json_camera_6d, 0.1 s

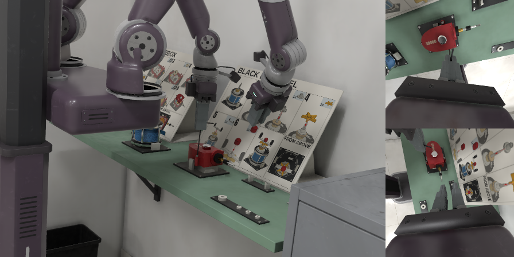R 160 -26 1499, -23 61 75, 83 -27 48, 16. L 21 -10 1600, -8 97 24, 20 25 -95, 2. Base. Camera 511, 8 -97 -24
{"right": {"position": [0.160, -0.026, 1.499], "rotation": [-0.499, -0.741, 0.450, 0.835, -0.270, 0.480], "gripper": 0.016}, "left": {"position": [0.021, -0.010, 1.600], "rotation": [0.977, 0.031, 0.211, 0.197, 0.249, -0.948], "gripper": 0.002}, "base": [0.000, 0.000, 0.000]}

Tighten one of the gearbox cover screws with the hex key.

{"right": {"position": [0.160, -0.026, 1.499], "rotation": [-0.499, -0.741, 0.450, 0.835, -0.270, 0.480], "gripper": 0.016}, "left": {"position": [0.020, -0.012, 1.600], "rotation": [0.958, 0.015, 0.285, 0.272, 0.259, -0.927], "gripper": 0.000}, "base": [0.000, 0.000, 0.000]}
